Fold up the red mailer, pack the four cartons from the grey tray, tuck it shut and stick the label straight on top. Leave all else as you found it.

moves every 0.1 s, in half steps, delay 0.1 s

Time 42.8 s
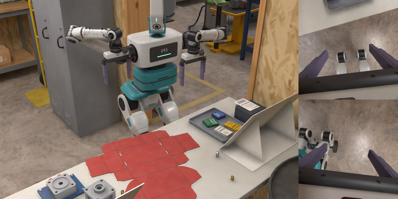C529 R456707679500600500414500448128e394652720 L559712683500600500414500448128e604663740

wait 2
L494502500500498502500
L486504500500494506500
L478506502500492510500e504498504
L468506503502488514500e504496506
L460506503502484520500e504496504
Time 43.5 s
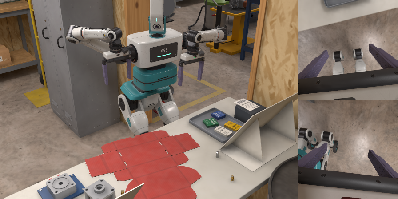C529 R456707679500600500414500448128e394652720 L555713683494600500417495444128e604664740

L450506503504480524500e508502504
L442504505506476526500e508502506
L434502507508472530500e508502506
L428498509511466534500e512502508
L424492509517460540500e512500508
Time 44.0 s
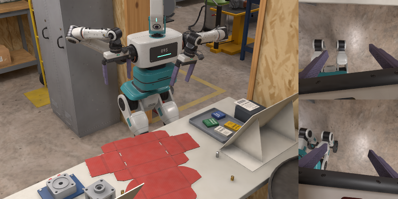C529 R456707679500600500414500448128e394652720 L539714684470595501436480426128e606663741

L420484507521456542500e514502510
L418474503527450544500e514504510
L420466499533444549500e514502510
L426458491541440551500e516502512
L434450481549438553500e514502512
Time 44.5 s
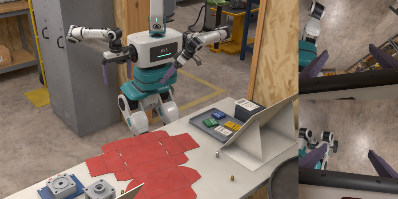C529 R456707679500600500414500448128e394652720 L517708685433574499487487402128e609663744

L444444469555434555500e516504512
L461442455563428555500e518504514
L479446442571426557500e518504514
L501456426575424561500e518504516
L523470414579422561500e518504516
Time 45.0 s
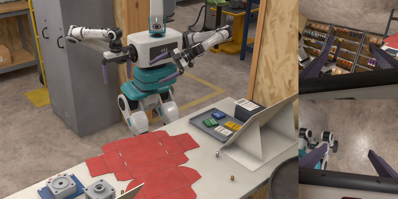C529 R456707679500600500414500448128e394652720 L506693673410537477541553426128e613663747

L541486411579422559500e514500514
L549504415573424555500e506494510
L545522427563428543500
L533534443548436527500
L519542462532444509500
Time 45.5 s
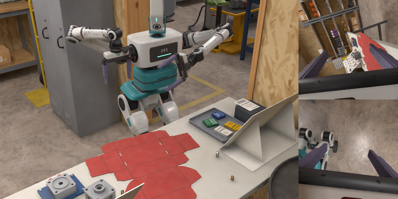C529 R456707679500600500414500448128e394652720 L517694651428525435525596509128e614661750

L512548478522448490500e442442487
L520550490518450478500e432438489
L540550501516450474500
L564538505514444480500
L586518507514434492500
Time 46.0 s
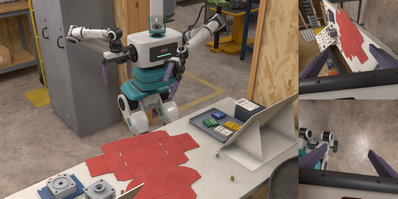C529 R456707679500600500414500448128e394652719 L525707647471545416523589540128e599647748

L598500516514424506500e460468505
L602486528514418520500
L599480542512416530500
L589482557509414536500
L577486573511416536500e500494508
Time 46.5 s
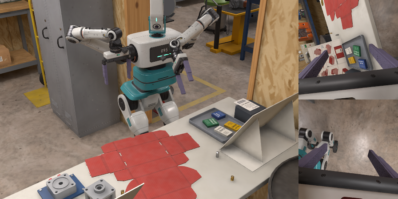C529 R456707679500600500414500448128e394652720 L552706655526558422472581551128e590639750

L567490587513418534500e506498506
L556494597513422532500e510498508
L546494597513424534500e520502510
L541498591515426542500e538512513
L537506577515430548500e554522517
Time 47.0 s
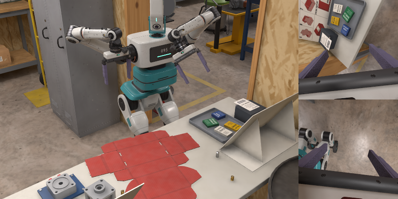C529 R456707679500600500414500448128e394652720 L568704681548579461420557517128e593638753

L533510559511438550500e562528519
L527508542509446546500e560532519
L521506532509452540500
L518506528509458534500
L516504524508466530500
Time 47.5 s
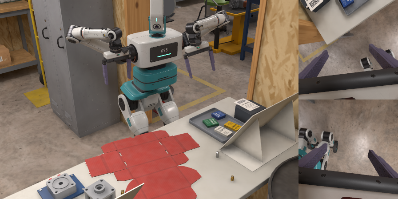C529 R456707679500600500414500448128e394652720 L576706695522597490406518472128e608645758

L514500522508472526500
L510500518508476520500
L506500512506480516500e520520506
L506500508504486512500
L504500506504492506500
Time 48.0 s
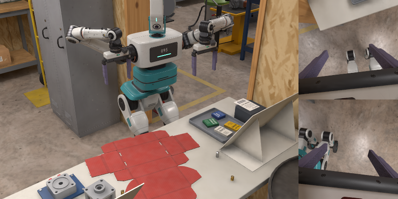C529 R456707679500600500414500448128e394652720 L579706700502600499413501451128e617651763

L502498502502496502500
L500500500
hold
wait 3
R500500498500500498500
R502502494500500494500
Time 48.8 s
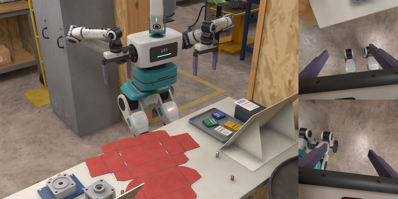C529 R456707679500600500414500448128e394652720 L579706701500600500414500448128e618652764

R504502490500502490500
R506504486502502488500e486530486
R506506482502502484500e484542480
R510508478502502482500e482548478
R514508476502500480500e484554474
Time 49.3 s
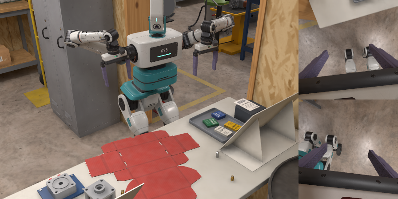C529 R457708675511599501414510450128e391659717 L579706701500600500414500448128e618651764

R520510472504498478500e489560466
R527512468506498476500e493564460
R533514467506496476500e499566454
R541514467504494476500e507568448
R551514467504492478500e517566440
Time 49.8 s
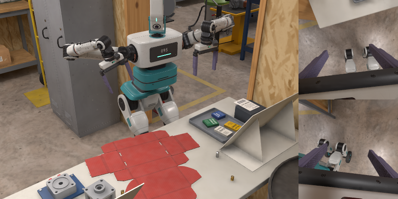C529 R463711667532594507420531449128e388676707 L579706701500600500414500448128e618652764

R560514469506488480500e527560432
R570514469506484484500e541556427
R578510471504482486500e553544423 Le500498500
R588506475502480490500e559532423
R594500481498480494500e573518423
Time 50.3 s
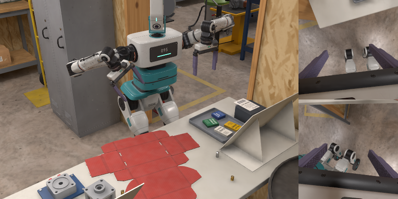C529 R481714659547587518434548442128e398693687 L579706701500600500414500448128e618651764

R592498489500482500500e575502431
R576492499504486506500e569480445 Le500498500
R558486503504492510500e559466459 Le498500500
R548484503504498514500e554458469
R542482503502500516500e552448475
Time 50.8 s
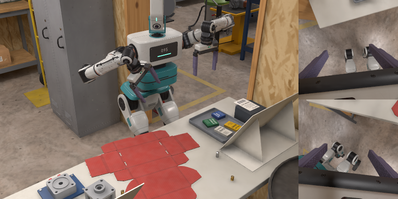C529 R504713657541587527442548434128e418691670 L579706701500600500414500448128e618651764

R534480501498500518500e552442481
R528478496496502520500e548438489
R522476492492506520500e544434497
R516472490490510520500e540434503
R508470488490510520500e536434509
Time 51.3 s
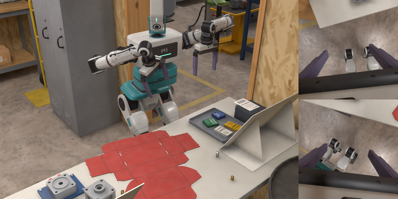C529 R513707656524594524433534434128e433674665 L579706701500600500414500448128e618651764

R504470484488512520500e534436513
R500470484486514518500e528440516
R496470484486512516500e522446520
R494470484488512514500e520450522
R494470486488512512500e516456522
